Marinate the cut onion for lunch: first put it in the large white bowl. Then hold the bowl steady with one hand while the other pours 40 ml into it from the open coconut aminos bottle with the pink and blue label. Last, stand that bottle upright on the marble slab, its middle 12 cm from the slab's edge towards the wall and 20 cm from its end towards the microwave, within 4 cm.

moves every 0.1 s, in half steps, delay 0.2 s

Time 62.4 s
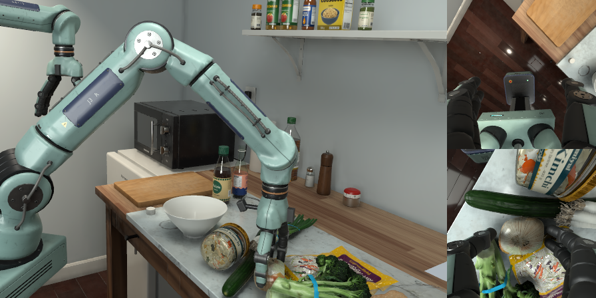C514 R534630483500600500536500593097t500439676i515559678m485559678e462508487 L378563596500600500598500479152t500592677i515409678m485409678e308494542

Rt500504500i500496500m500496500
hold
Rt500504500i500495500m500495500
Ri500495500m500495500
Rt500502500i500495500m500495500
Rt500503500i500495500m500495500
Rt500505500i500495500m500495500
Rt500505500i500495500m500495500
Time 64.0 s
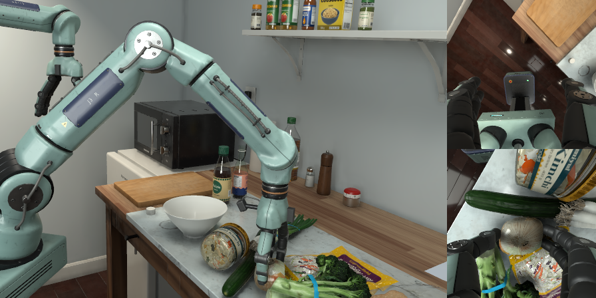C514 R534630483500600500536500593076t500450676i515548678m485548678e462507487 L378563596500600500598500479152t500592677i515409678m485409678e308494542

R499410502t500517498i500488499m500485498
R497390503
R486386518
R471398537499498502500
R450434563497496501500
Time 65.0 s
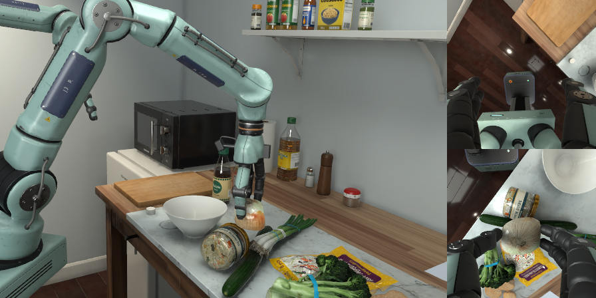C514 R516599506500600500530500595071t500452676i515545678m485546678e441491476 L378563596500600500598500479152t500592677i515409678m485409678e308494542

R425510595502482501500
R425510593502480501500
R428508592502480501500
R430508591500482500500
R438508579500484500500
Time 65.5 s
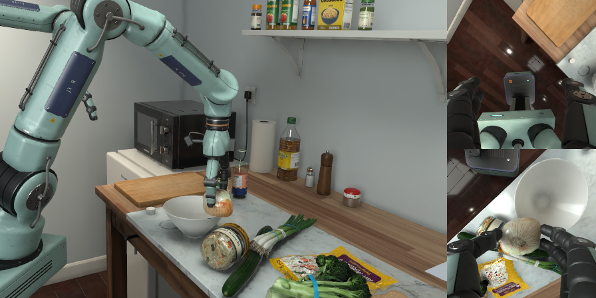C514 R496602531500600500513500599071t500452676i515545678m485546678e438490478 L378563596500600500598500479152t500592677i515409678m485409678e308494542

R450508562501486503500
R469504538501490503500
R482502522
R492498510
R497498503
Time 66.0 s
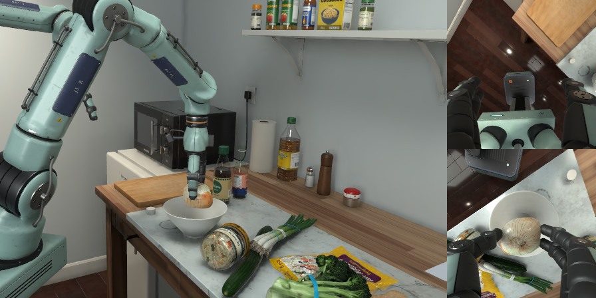C514 R484604546500600500503500600071t500452676i515545678m485546678e438491484 L378563596500600500598500479152t500592677i515409678m485409678e308494542

hold
hold
R500522500
R499546502
R501558503
R501556503
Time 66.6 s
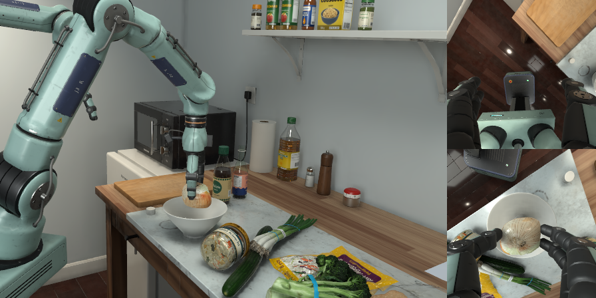C514 R484607546499600500503500600071t500452676i515545678m485546678e439492487 L378563596500600500598500479152t500592677i515409678m485409678e308494542

R500548500501500498500
R498538499
R497528501
R500520500
R500510500
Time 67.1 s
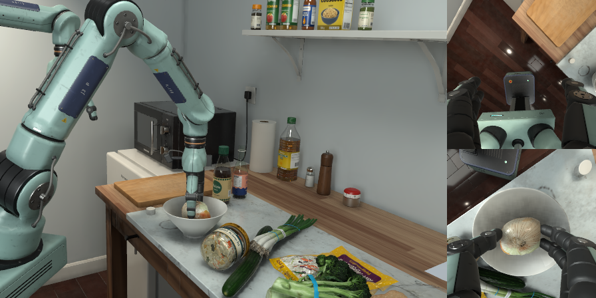C514 R484621547500600500503500600071t500452676i515545678m485546678e442494494 L378563596500600500598500479152t500592677i515409678m485409678e308494542

R501504498
hold
hold
hold
Rt500511498i500491499m500489499
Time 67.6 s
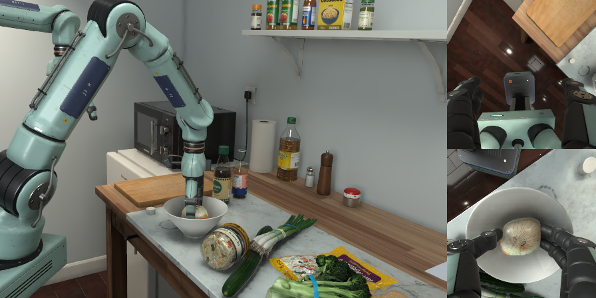C514 R484623547500600500503500600071t500452676i515545678m485546678e442495494 L378563596500600500598500479152t500592677i515409678m485409678e308494542

R501502498t500503500i500497500m500497500
Rt500499500i500501500m500501500
hold
Ri500501500m500501500
Rt500499500i500501500
R500500500t500497500i500503500m500503500
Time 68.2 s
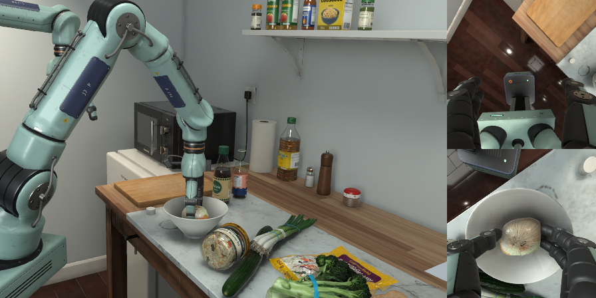C514 R484623547500600500503500600075t500450676i515547678m485548678e443495494 L378563596500600500598500479152t500592677i515409678m485409678e308494542

Rt500495500i500507500m500505500
Ri500506500m500505500
R500500500i500503500m500502500
R500494500t500501500
R500470500m500499500
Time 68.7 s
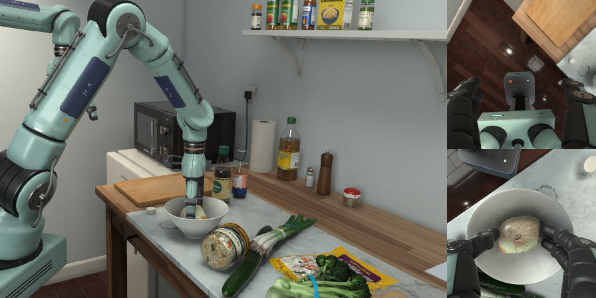C514 R484623547500600500503500600085t500445676i515553678m485553678e443495494 L378563596500600500598500479152t500592677i515409678m485409678e308494542

R499442502
R499412508502506501500
R501400521505518504500
R507414544509536505500
R509438564515550507500
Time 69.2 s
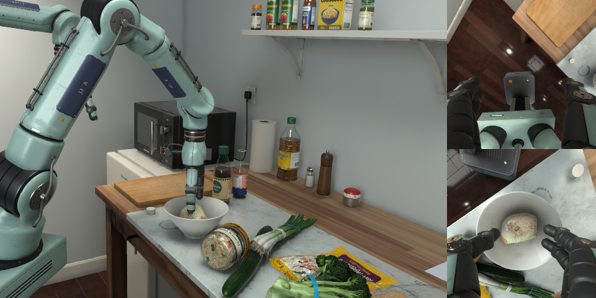C514 R484608548500600501506499600084t500446676i515553678m485553678e439491486 L378563596500600500598500479152t500592677i515409678m485409678e308494542

R510454573516558508500
R509462575516560508500
R510464573518560508500
R512466571518560508500
R515470568519558506500
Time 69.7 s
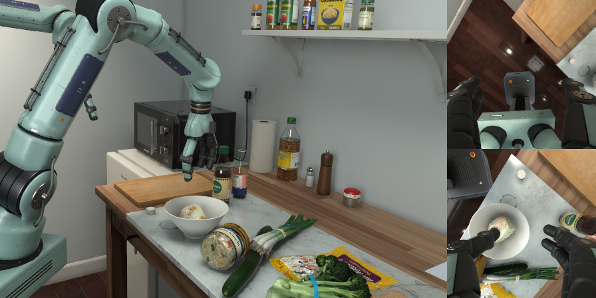C514 R486593566498599515553488584084t500446676i515553678m485553678e439492490 L378563596500600500598500479152t500592677i515409678m485409678e308494542

R520474568519558506500
R525476565519560506500
R527480564519560506500
R530482562519558506500
R533484561519558506500e490506537
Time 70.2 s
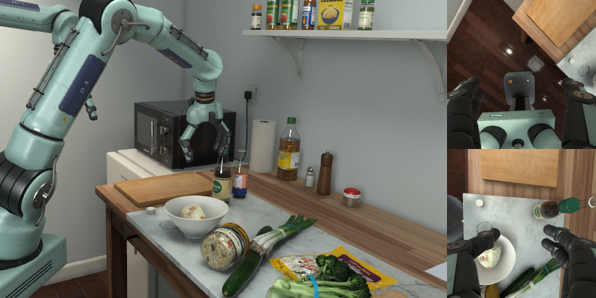C514 R492586585504595531590483541084t500446676i515553678m485553678e438493496 L378563596500600500598500479152t500592677i515409678m485409678e308494542

R534486562519560506500
R536488562519560506500
R539490559517560506500
R542492558517560506500
R542494558517558506500
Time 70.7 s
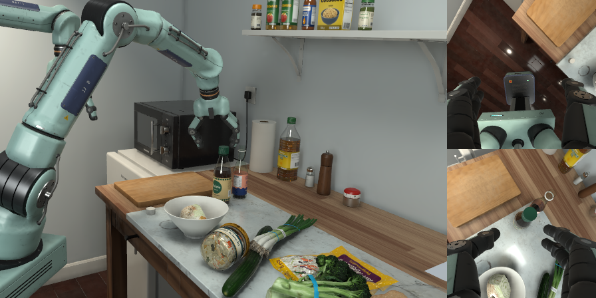C514 R502582602518590540598487484084t500446676i515553678m485553678e436496508 L378563596500600500598500479152t500592677i515409678m485409678e308494542

R539496555517554506500
R534496545514544502500
R525496532512534502500
R517498520508522501500
R509500511504512501500
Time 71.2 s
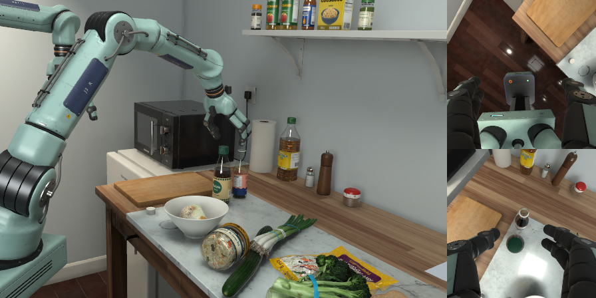C514 R512580616533586540580498440084t500446676i515553678m485553678e432502523 L378563596500600500598500479152t500592677i515409678m485409678e308494542

hold
hold
R501500498501500498500
hold
hold
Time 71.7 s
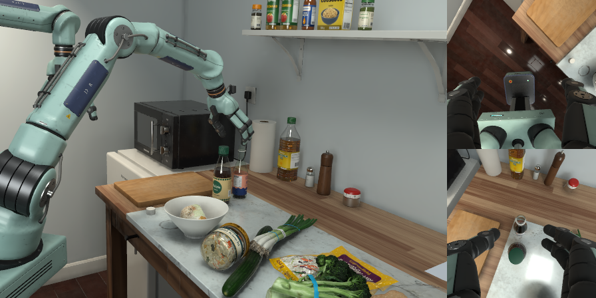C514 R514580618535585539575500433084t500446676i515553678m485553678e432503525 L378563596500600500598500479152t500592677i515409678m485409678e308494542

R509522511t500502500i500498500m500498500
R518544523t500506500i500495500m500494500
R526560530t500509500i500491500m500491500
R528560530t500511500i500489500m500489500
R524552525t500511500i500488500m500489500
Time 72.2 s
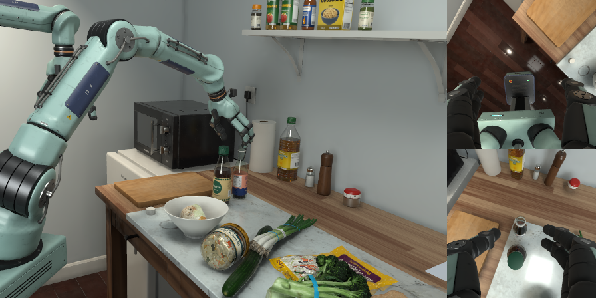C514 R517587621536585539574500433078t500449676i515550678m485549678e435509531 L378563596500600500598500479152t500592677i515409678m485409678e308494542

R518544521t500511500i500488500m500488500
R512532514t500511500i500488500m500488500
R507522511t500502500i500498500m500499500
R505510504t500507499i500494499m500495499
R502502501t500502500i500498500m500498500
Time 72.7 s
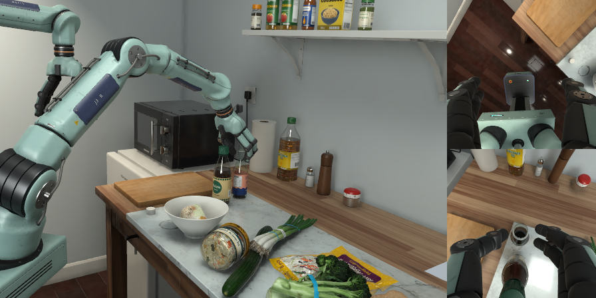C514 R522599627536585539574500433044t500466677i515533678m485533678e439517537 L378563596500600500598500479152t500592677i515409678m485409678e308494542

Rm500498500
Rt500507498i500494499m500494499
Rt500502500i500498500m500498500
Rt500503500i500497500m500498500
Rt500498502i500500501m500501501
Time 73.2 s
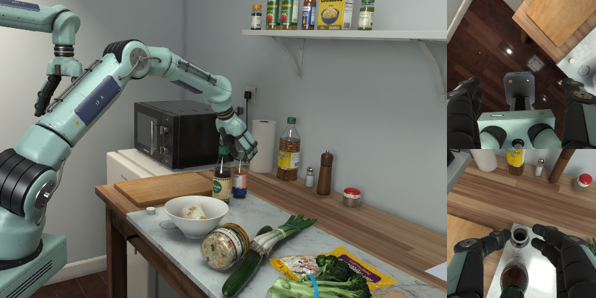C514 R523600627536585539574500433034t500471676i515528678m485529677e439517537 L378563596500600500598500479152t500592677i515409678m485409678e308494542

Rt500503501i500496501m500497501
Rt500504500i500495500m500496500
Rt500506500i500494500m500495500
Rt500506500i500494500m500495500
Rt500505500i500494500m500495500
Rt500500499i500494500m500495500
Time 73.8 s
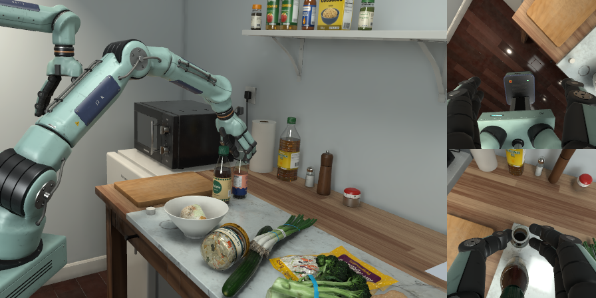C514 R522599627536585539574500433025t500476677i515522678m485525678e439517537 L378563596500600500598500479152t500592677i515409678m485409678e308494542

Rt500498500i500494500m500495500
Ri500494500m500495500
Ri500493499m500495500
Ri500499499m500495500
Rm500495500
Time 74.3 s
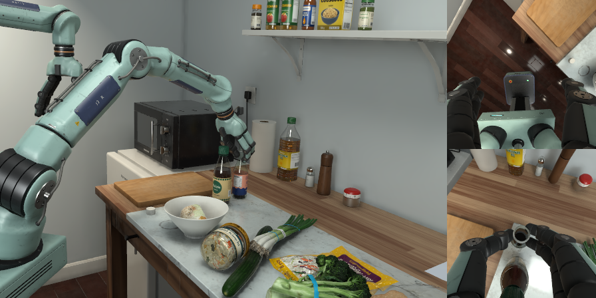C514 R522599627536585539574500433017t500475677i515514679m485517678e439517537 L378563596500600500598500479152t500592677i515409678m485409678e308494542

Rm500495500
Rt500507498i500494498m500496498
Rt500512496i500490497m500493497
Rt500509497i500493498m500496498
Rt500510497i500493498m500494498
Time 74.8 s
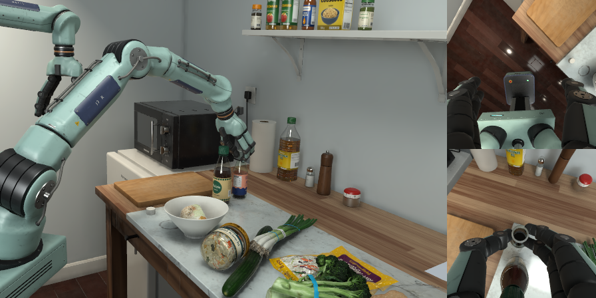C514 R523599627536585539574500433015t500476677i515513678m485514678e439517537 L378563596500600500598500479152t500592677i515409678m485409678e308494542

Rt500511496i500492497m500493497
R501486498t500512496i500491497m500492497
R501462496
R513448481500494500500t500513495i500490496m500491496
R530454453500484500500t500514495i500489496m500490496
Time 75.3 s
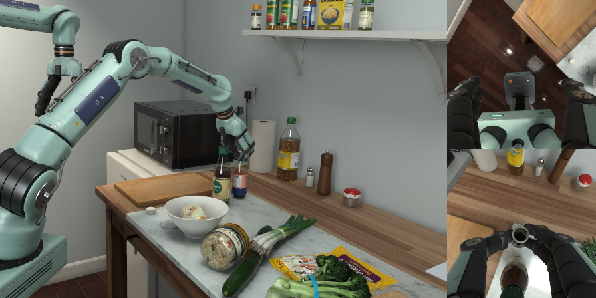C514 R523598627536585539574500433014t500477677i515513678m485514678e439516536 L378563596500600500598500479152t500592677i515409678m485409678e308494542

R546472429500476500500t500516494i500488495m500489495
R553486414499470502500i500487495
R545494407501466503500i500488495
R530498402502460501500
R515500397500456500500
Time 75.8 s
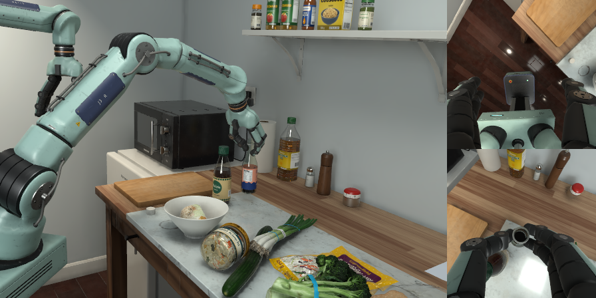C514 R534590608526585546588500452013t500477676i515512678m485514678e450511519 L378563596500600500598500479152t500592677i515409678m485409678e308494542

R502500398500454500500
R493504399500452500500
R486506401499450502500
R484506413499456502500
R487504430501464503500
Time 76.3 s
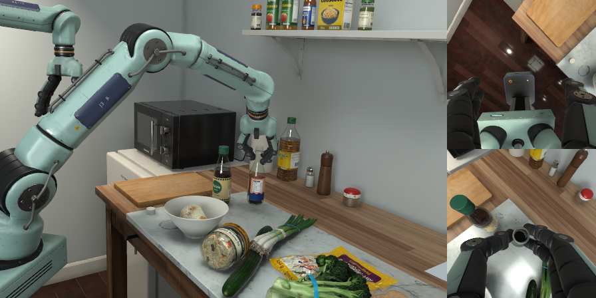C514 R534591584507585552599499488013t500477676i515512678m485514678e459507498 L378563596500600500598500479152t500592677i515409678m485409678e308494542

R489504450499474502500
R494502468499484502500
R497500484499492502500
hold
hold
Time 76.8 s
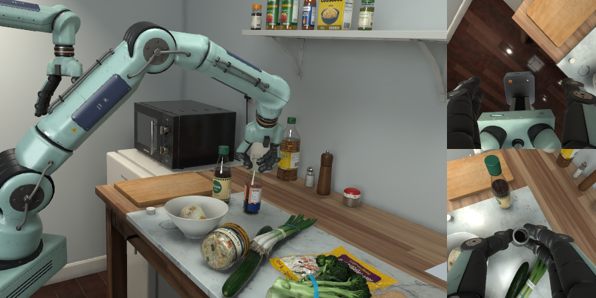C514 R531592569493585553599500513013t500477676i515512678m485514678e461508493 L378563596500600500598500479152t500592677i515409678m485409678e308494542

hold
R498518499
R498534499
R500536500
R501524498
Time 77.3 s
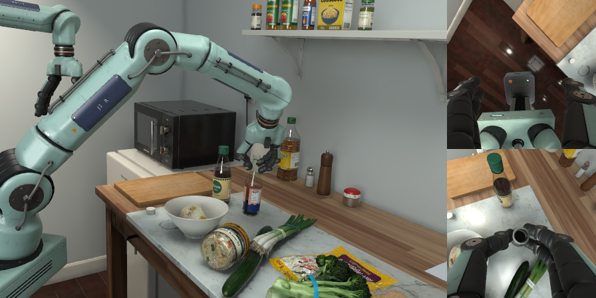C514 R531596569493585553599500514013t500477676i515512678m485514678e462509493 L378563596500600500598500479152t500592677i515409678m485409678e308494542

R499510497
hold
hold
hold
R500502500t500508498i500494498m500494498
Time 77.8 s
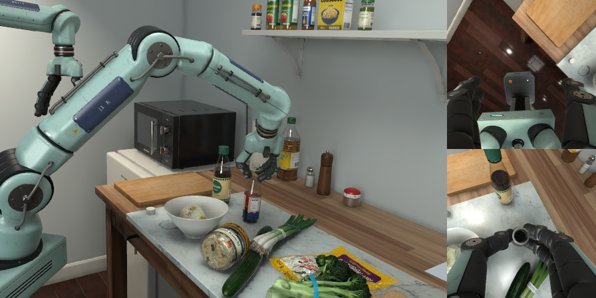C514 R531599569493585553599500514013t500477676i515512678m485514678e463509493 L378563596500600500598500479152t500592677i515409678m485409678e308494542

Rt500499500i500499500m500499500
Ri500501500m500501500
hold
Rt500500499i500501500m500502500
Ri500501500
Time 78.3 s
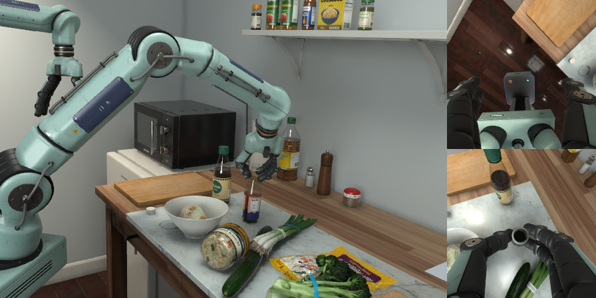C514 R531599569493585553599500514016t500475677i515513678m485515678e463509493 L378563596500600500598500479152t500592677i515409678m485409678e308494542

Rt500495500i500505500m500506500
Rt500491500i500514499m500512500
Rt500488500i500518499m500514500
Rt500489500i500516500m500514500
Rt500490500i500513500m500512500
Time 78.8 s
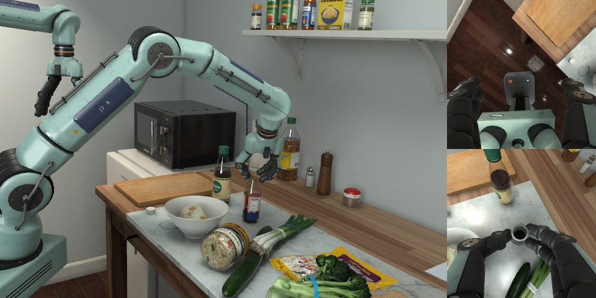C514 R531600569493585553599500514031t500469677i515522678m485523678e463510493 L378563596500600500598500479152t500592677i515409678m485409678e308494542

Rt500490500i500511500m500512500
Rt500489500i500511500m500512500
Ri500509500m500509500
Rm500506500
Rt500499500
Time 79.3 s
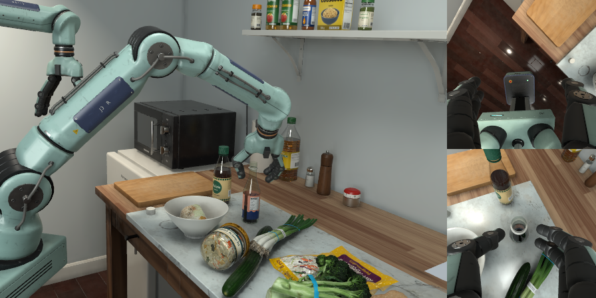C514 R531600569493585553599500514067t500452677i515541678m485542678e463510493 L378563596500600500598500479152t500592677i515409678m485409678e308494542

R500508500503500499500t500501500
R500524500508500501500t500502500
R501538498514500502500
R501546498518500504500
R501548498520500502500t500501500
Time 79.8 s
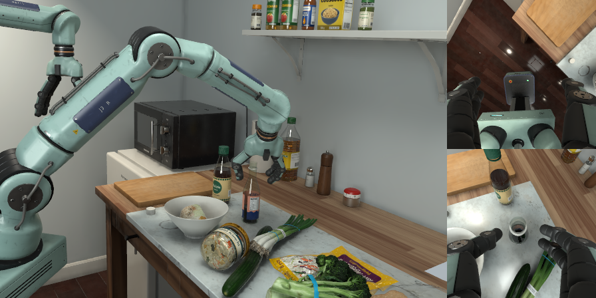C514 R531603569492583556599500514072t500451676i515545678m485546678e465511492 L378563596500600500598500479152t500592677i515409678m485409678e308494542

R500548500520500502500
R501544498518500502500
R501542498516500501500
R501534498514500502500
R500524500510500501500
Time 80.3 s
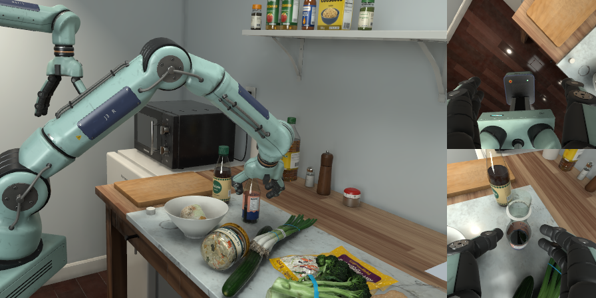C514 R531616569490571570599500514071t500452677i515545678m485546678e472518488 L378563596500600500598500479152t500592677i515409678m485409678e308494542

R500514500506500500500
hold
hold
hold
R496500507
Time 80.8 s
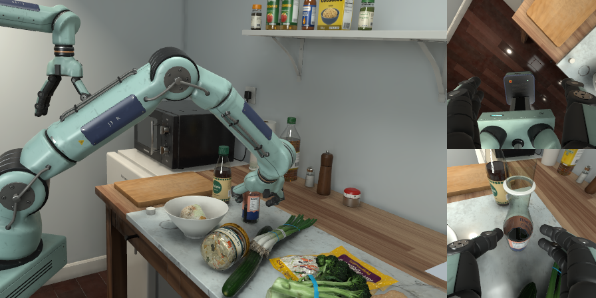C514 R531620569490567574599500514071t500452677i515545678m485546678e474521487 L378563596500600500598500479152t500592677i515409678m485409678e308494542

R492500512
R492500512
R493498508
hold
hold
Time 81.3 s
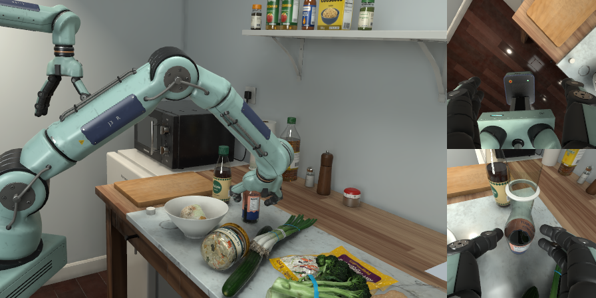C514 R530620571490567573599500514071t500452677i515545678m485546678e474520488 L378563596500600500598500479152t500592677i515409678m485409678e308494542

R500500500
hold
Rt500502500i500499500m500498500 Lt500498500i500502500m500502500
Rt500505500i500495500m500495500 L507504498499502497500t500495500i500505500m500505500
Rt500505500 L515508494t500492500i500508500m500508500
Rt500505500i500495500m500495500 L521512492497504497500t500490500i500510500m500510500
Rt500505500i500495500m500495500 L531514489497506495500t500489500i500510500m500510500
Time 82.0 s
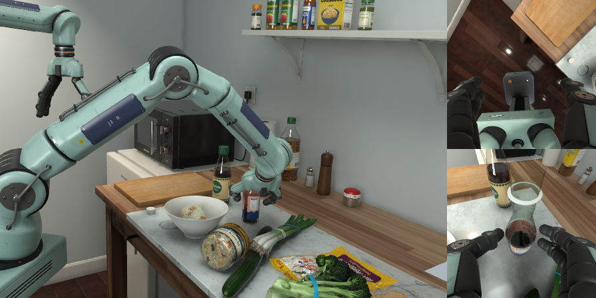C514 R530620572490567573599500514064t500456677i515542678m485542678e473520488 L380564596501600500598499478149t500587677i515415678m485415678e308494542

Rt500505500m500495500 L538520487496506492500t500491500i500511500m500511500
Rt500505500i500496500m500495500 L542522487497508491500t500493500i500511500m500511500
Rt500505500i500496500m500495500 L545524485495508490500t500495500i500511500m500511500
Rt500499500i500496500m500495500 L547526484495508490500t500495500i500511500m500511500
Rt500498500i500496500m500495500 L549526485495508490500t500494500i500511500m500511500
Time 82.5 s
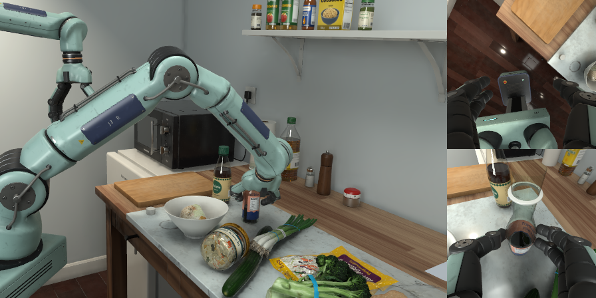C514 R530620572490567573599500514051t500462677i515536678m485536678e473520488 L390569592507600496596492472118t500573677i515432678m485432678e312497544

Ri500496500m500500499 L549526485496508488500t500492500i500511500m500511500
Ri500496501m500501500 L549526485496508488500t500492500i500511500m500511500
Ri500496500 L547524484495510490500t500491500i500511500m500511500
Rt500503500i500499500m500498500 L549524485495510490500t500491500i500512500m500512500
Rt500509498i500495498m500493498 L549526485495508490500t500491500i500512500m500512500
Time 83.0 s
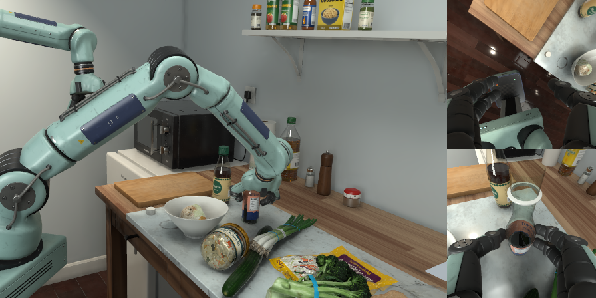C514 R530620572490567573599500514051t500460677i515532678m485535678e473520488 L405577587516598489591481464088t500561677i515450678m485450678e318501548

Rt500515496i500491497m500488497 L547526484495508490500t500491500i500512500m500512500
Rt500516496i500488497m500488497 L549526485496508488500t500491500i500512500m500512500
Rt500516496i500488497m500488497 L549526485496508488500t500491500i500505500m500505500
R500494500 L547526484495508490500t500490500i500505500m500505500
R500472500 L549526485495508490500t500489500
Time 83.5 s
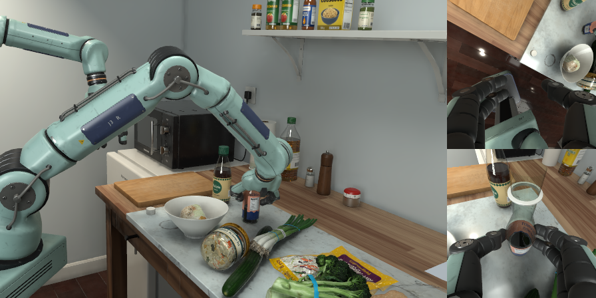C514 R530620572490567573599500514046t500463676i515531678m485532677e473520488 L418584583523596484587472459061t500548677i515465678m485465678e324507552

R500444500 L550526483496508488500t500488500
R496412494 L547526484497510489500t500496499i500504499m500504499
R488394486 L547524484495510490500t500499500i500501500m500501500e519532519
R471398465500496500500 L547526484495508490500t500498500
R454420443499494502500 L547526484495508490500t500497500i500499500m500499500
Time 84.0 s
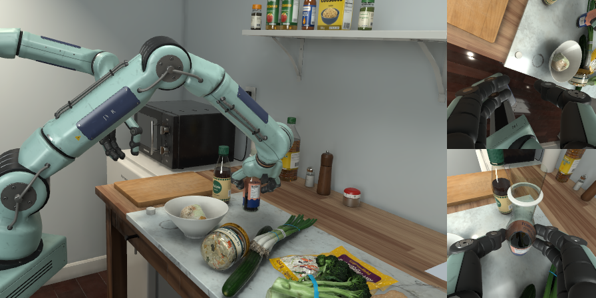C514 R529603570490567574599499514046t500463676i515531678m485532677e467512486 L431590578530593477580463453045t500537677i515469678m485469678e331514556

R441448424500494500500 L550526483496508488500
R432474412500492500500 L550526483496508488500
R427490407499492502500 L547526486495508490500
R427494407499492502500 L549526486495508490500
R427494407499492502500 L549526485496508488500
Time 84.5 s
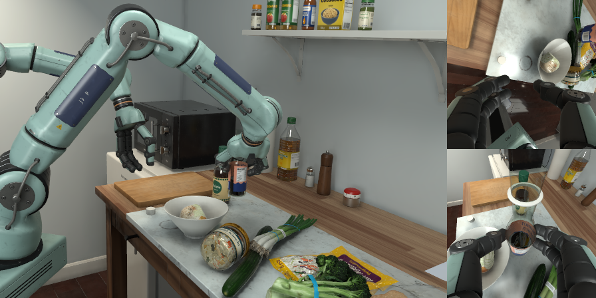C514 R513591550487567573598499519046t500463676i515531678m485532677e451497474 L445598574536589470573454449044t500534677i515468678m485468678e339524559

R427494407497490501500 L547524484497508489500
R426496406497490501500 L542522487497506491500
R426496406499492502500 L535520488496506492500
R427496407499492502500 L528516490496504492500
R429494409497490501500 L523510493498504493500
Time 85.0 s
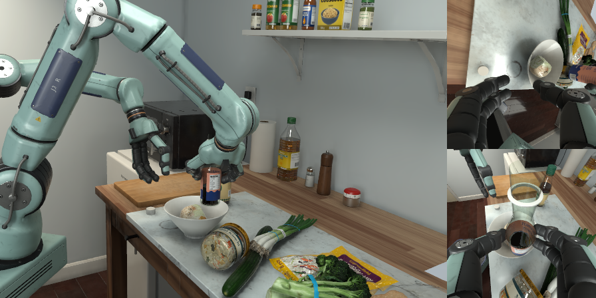C514 R492590523482568571597499525046t500463676i515531678m485532677e436489466 L458605570541584464564446446044t500534677i515468678m485468678e348535560

R439494423497492501500 L516508495
R452496440499494502500 L512506496499502497500
R469498460499494502500 L509504497
R481500475 L506502500
L503502499501500498500
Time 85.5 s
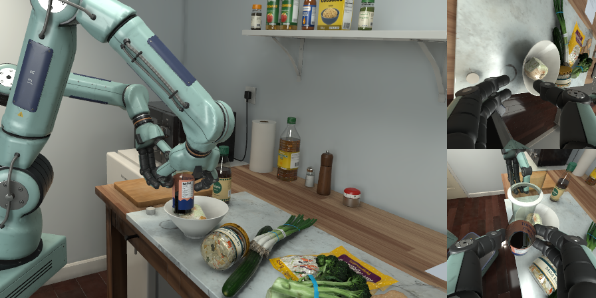C514 R479588507479568570595499530046t500463676i515531678m485532677e425485463 L462606569542582462562443445044t500534677i515468678m485468678e351540560

R497500495
hold
hold
L509516490t500498500i500502500m500502500
L519534481t500494500i500505500m500505500
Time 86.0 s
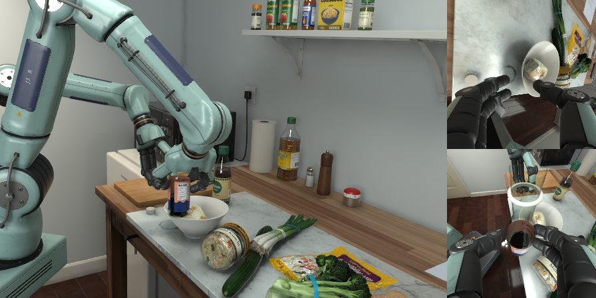C514 R478589506478568570595500531046t500463676i515531678m485532677e425485463 L462607568543582462561443445044t500534677i515468678m485468678e351540560

L525544476
R500498500 L526542479500500500500t500495500i500505500m500505500
L521538480t500497499i500502500m500502500
L518532483t500498500
L513524487t500499500i500501500m500501500
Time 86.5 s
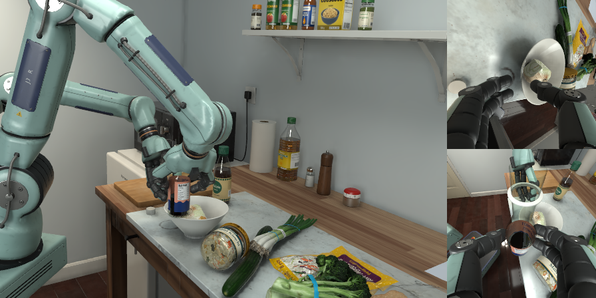C514 R478589506478568569595500531046t500463676i515531678m485532677e425485463 L468618562542582462561443445031t500527676i515474678m485474678e357546557

L507516492
L503508497
hold
hold
hold
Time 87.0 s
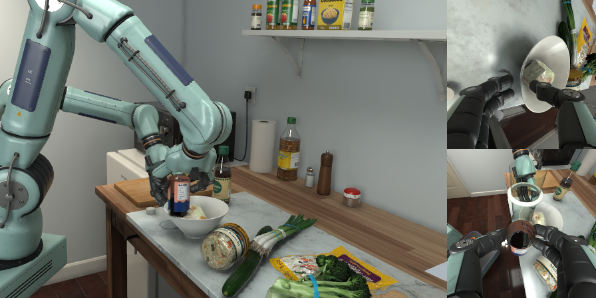C514 R478589506477568569595500531046t500463676i515531678m485532677e425485463 L470621561543582462561443445030t500527677i515474678m485474678e358549557

hold
R499502496493500502500 Lt500498500i500501500m500501500
R498506493486498504500 Lt500495500i500505500m500505500
R499508491477498505500 Lt500495500
R499512489467500506500 Lt500495500i500505500m500505500
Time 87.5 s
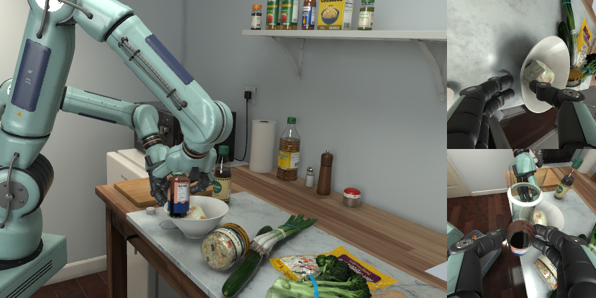C514 R478590505476571566595503531046t500463676i515531678m485532677e425485463 L470621561543582462561443445026t500525677i515476678m485476678e358549557

R499510489460500508500 Lt500495500i500505500m500505500
R497510489457500509500 Lt500495500i500505500m500505500
R499510489455500510500 Lt500495500i500505500m500505500
R501512492453500510500 Lt500495500i500505500m500501500
R502520494453500510500 Lt500495500i500499500m500499500
